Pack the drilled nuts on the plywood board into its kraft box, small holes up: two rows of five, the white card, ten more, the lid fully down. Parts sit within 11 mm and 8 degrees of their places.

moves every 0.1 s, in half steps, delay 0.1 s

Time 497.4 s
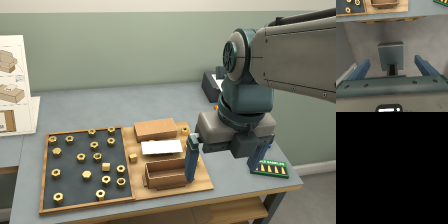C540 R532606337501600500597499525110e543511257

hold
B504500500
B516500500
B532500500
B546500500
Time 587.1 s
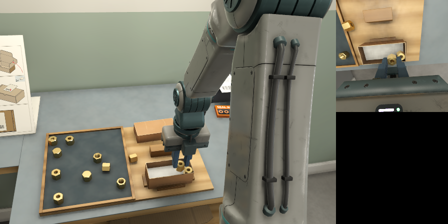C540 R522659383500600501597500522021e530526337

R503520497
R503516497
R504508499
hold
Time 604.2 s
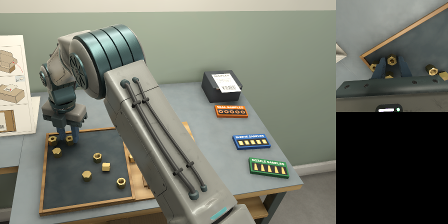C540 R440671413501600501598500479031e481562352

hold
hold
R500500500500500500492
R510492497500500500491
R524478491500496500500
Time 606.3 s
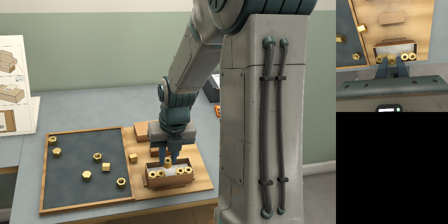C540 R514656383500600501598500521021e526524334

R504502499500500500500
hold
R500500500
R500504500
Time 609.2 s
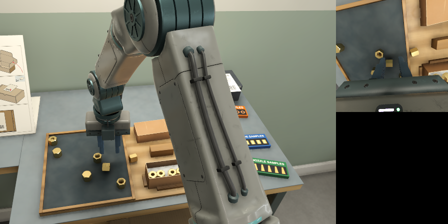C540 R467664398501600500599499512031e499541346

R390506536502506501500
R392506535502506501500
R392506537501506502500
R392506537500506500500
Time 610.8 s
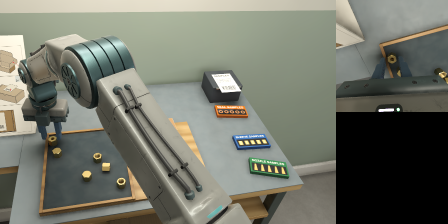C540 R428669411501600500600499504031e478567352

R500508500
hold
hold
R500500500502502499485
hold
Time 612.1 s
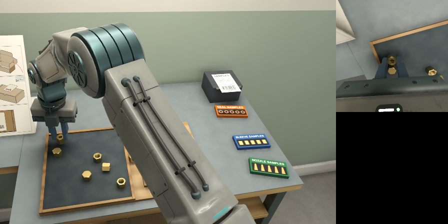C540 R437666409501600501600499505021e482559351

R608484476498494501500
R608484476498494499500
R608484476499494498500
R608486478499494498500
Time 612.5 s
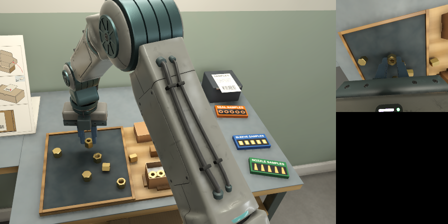C540 R459663404500600501599500510021e495546348

R608486478500494500500
R608484476500494500500
R608484476500494500500
R606484476498494499500
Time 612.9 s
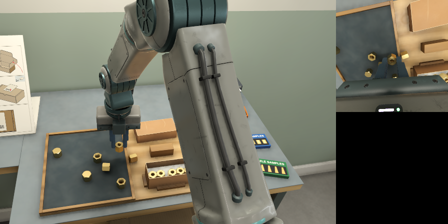C540 R482660399500600501599500515021e508536345

R606486476498494499500
R606486476500494500500
R608486476500494500500
R608484476
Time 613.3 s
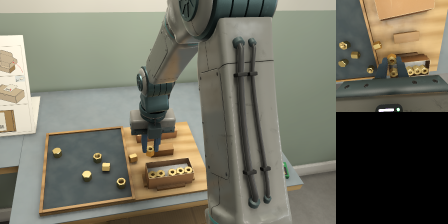C540 R504657394500600501598500519021e520529341

R592492480499496498500
R567508486
R539516492
R518510497500498500500
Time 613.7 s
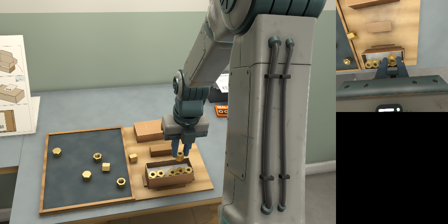C540 R523656389500600500598500522021e530526338

hold
hold
hold
R498508501
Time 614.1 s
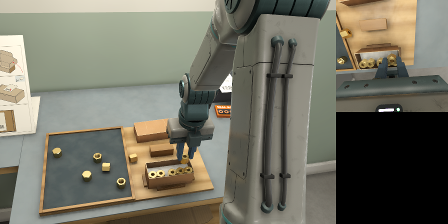C540 R525657389500600500597500523021e531526338

R500518500
R502522501
R505520503
R507516504
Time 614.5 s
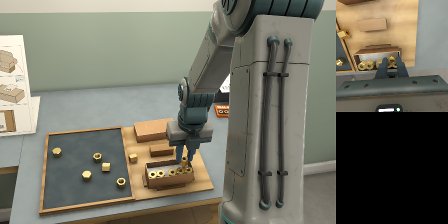C540 R525660389500600500597500523021e531528340

R507514504
R505508503
R502502501
hold
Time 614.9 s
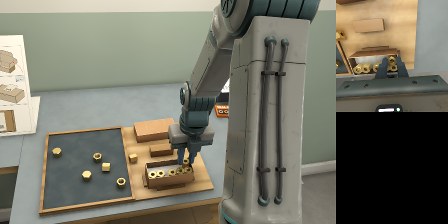C540 R526663390500600500597500523021e532530343

hold
R500500500500500500510
hold
hold
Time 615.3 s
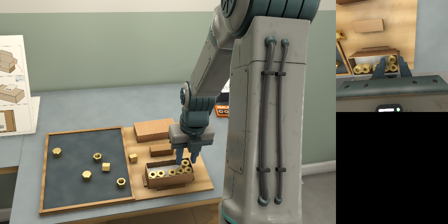C540 R526663390500600500597500523031e532530343

hold
R498488499498502499500
R491468497496506499500
R479464492491514498500
R465478488485524498500
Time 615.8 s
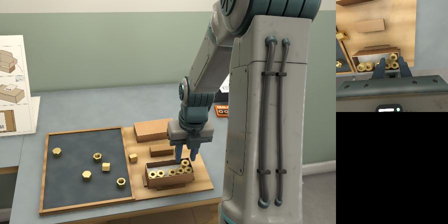C540 R525659389501600498598500520031e531528341

R456496486480530498500
R452504485479532498500
R453506483477532501500
R452504485478532503500
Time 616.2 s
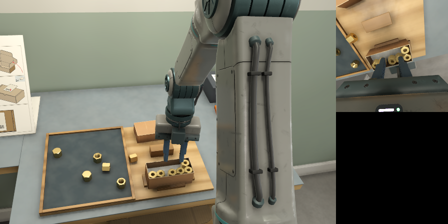C540 R516658387500599485600500498031e526529342

R452504485478532503500
R453504483478532503500
R453506483478532504500
R454504485480532508500
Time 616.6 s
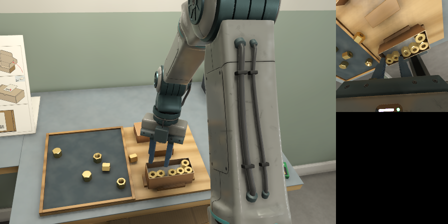C540 R506659383493595470597499475031e522534347

R453504483480532508500
R453504483482532510500
R451506484482530510500
R454504485481532512500
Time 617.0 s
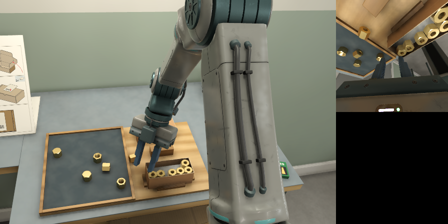C540 R496660380479589460589500454031e522537351

R454506485481532512500
R454508485483532513500
R458520486485528513500
R469536488490522509500
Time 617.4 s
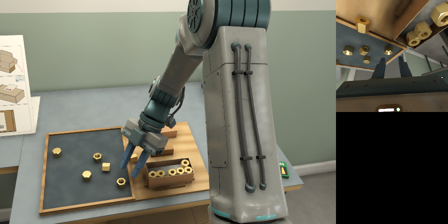C540 R485663376461581456574499433031e524542356

R481536493494514506500
R491520497
hold
hold
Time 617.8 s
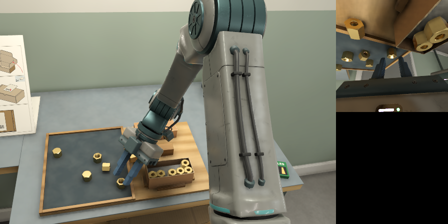C540 R483668375456578456570499429031e525546359

hold
R500512500
R500522500
R500526500
R500522500
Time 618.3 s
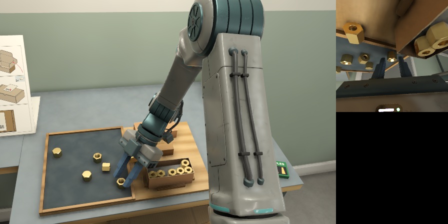C540 R483670375456578456570499429031e525547360

R500514500
hold
hold
hold
R499500498500500500489
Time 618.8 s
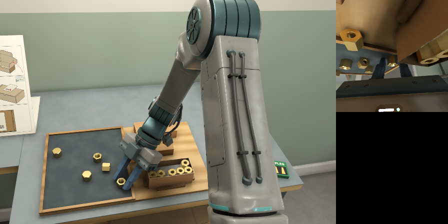C540 R483673375456578456570500429031e525549362

hold
hold
R500500500500500500493
R500494500505500496500
R501486502514500485504
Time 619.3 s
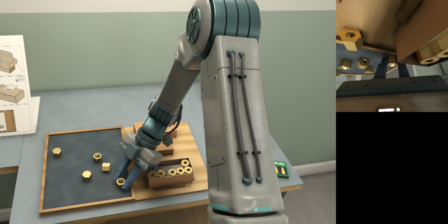C540 R483673375456579457570500429024e524549361

R500484500524500476500
R500488500527500473500
R502496499525500473500
R502498501525500473500
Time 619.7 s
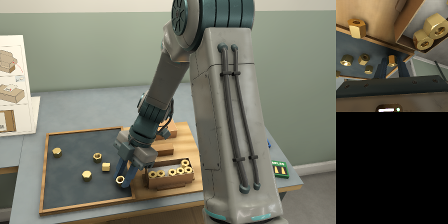C540 R483670375469590470570500429024e518541354

R500500500525500473500
R500498500527500473500
R500500500527500473500
R501498502525500473500
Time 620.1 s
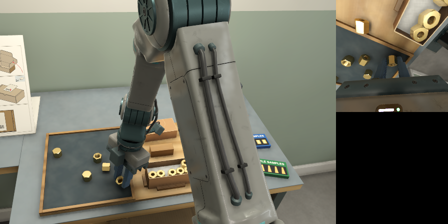C540 R483670376490599490570500429024e503535341

R500500500525500473500
R501498502527500473500
R500500500527500473500
R500500500525500473500
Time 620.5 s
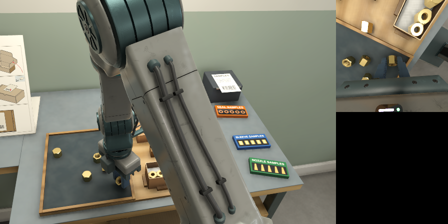C540 R483670376508599509570500429024e487535328

R502500499525500473500
R502500501527500471500
R501500502527500471500
R501500502527500473500
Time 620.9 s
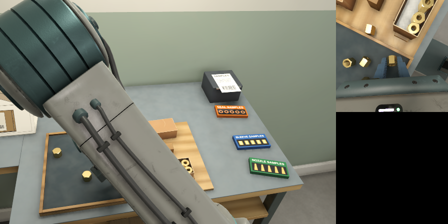C540 R483670376525594524570500429024e473539316

R502500499527500473500
R502498499527500473500
R500500500527500473500
R501502502527500473500
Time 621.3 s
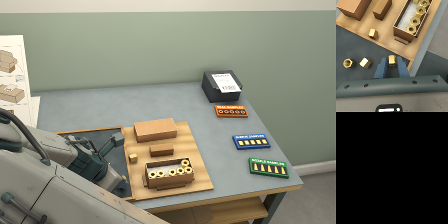C540 R483669376541581541570500429024e455553296

R502506501525500473500
R501512502522500477500
R500514500518500482500
hold
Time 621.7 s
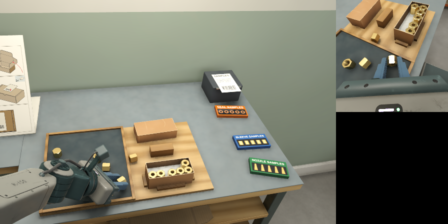C540 R483671377554564554570500429024e444574279

hold
hold
R502500501
hold
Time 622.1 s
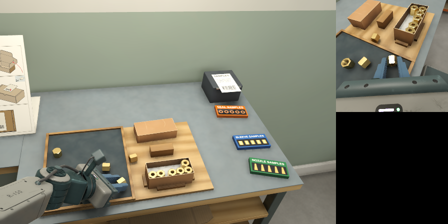C540 R483671377556562555570500429024e442580275

hold
R502500499
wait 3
R500500500500500500510
R500500500500500500507
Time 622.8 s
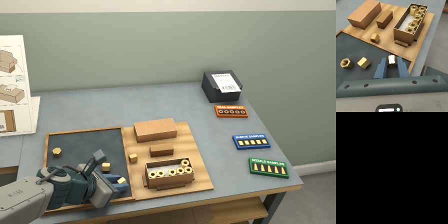C540 R483671377556562555570500429024e442580275

hold
hold
R500500500495500506500
R502502499484500515500
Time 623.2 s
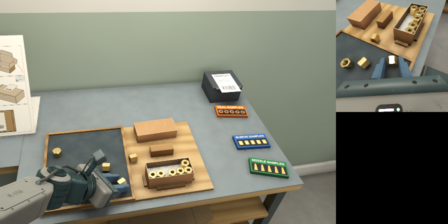C540 R483671377556562555570500429031e442580275

R502502499476500524500
R502500501475500527500
R500500500475500527500
R499500498474500525500
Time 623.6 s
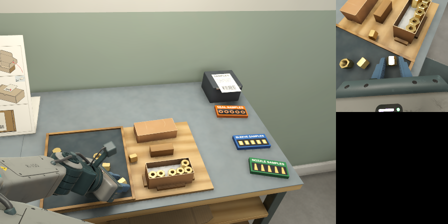C540 R483672377546576546570500429031e448564289

R500500500474500525500
R500500500473500527500
R500500500473500527500
R500500500475500527500
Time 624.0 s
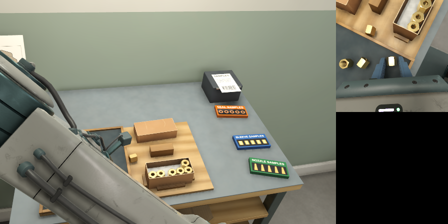C540 R483672376531590530570500429031e463547308

R498500499475500527500
R498500499473500527500
R500500500473500527500
R502500499473500527500
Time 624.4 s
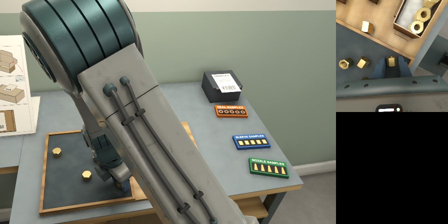C540 R483672376513598512570500429031e482537327

R499500498475500527500
R500500500475500527500e596504567
R499500498473500527500
R500500500473500527500
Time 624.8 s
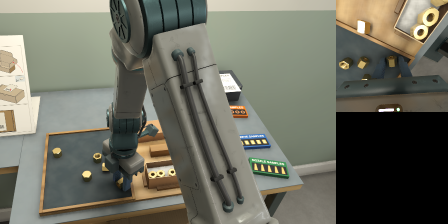C540 R483672376492599492570500429031e506536344

R499502498473500527500
R499502498473500527500
R499502498473502527500
R500500500473500527500
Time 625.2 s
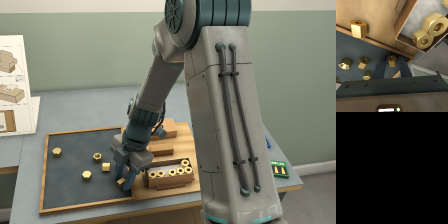C540 R483673376473593474570500429031e520542355

R500500500475500527500
R500500500477500526500
R500500500481500520500
hold
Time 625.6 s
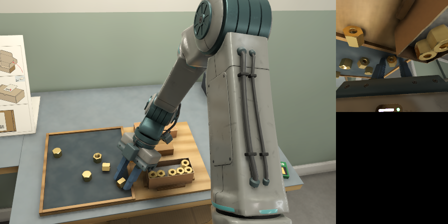C540 R483673375457580458570500429031e530550362

hold
hold
hold
R500500500500500500489
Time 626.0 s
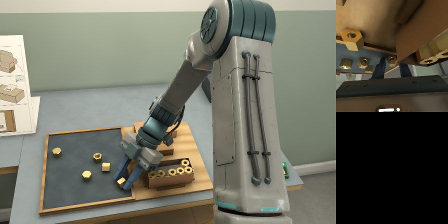C540 R483673375455578456570500429031e531550363

hold
hold
R500500500500500500493
R500498500501500498500
R500492500509500489500
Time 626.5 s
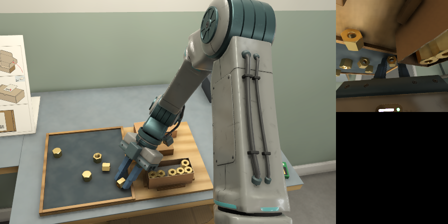C540 R483673376455578456570500429024e530550363

R502484499519500480504
R499486498526500475500
R499492498525500473500
R502498501525500473500
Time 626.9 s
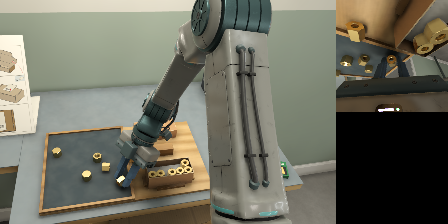C540 R483670375467589468570500429024e522541354

R501500502525500473500
R500500500527500473500
R500500500527500473500
R500500500525500473500
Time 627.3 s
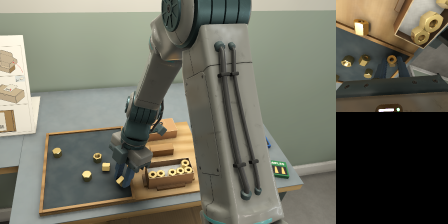C540 R483670376483597483570500429024e512536347

R502500499525500473500
R501498502527500473500
R500498500527500473500
R500500500527500473500
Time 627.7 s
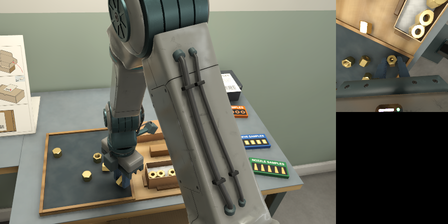C540 R483670376501600502570500429024e497534335

R502502501525500473500
R502500501525500472500
R502500501527500471500
R500500500527500473500
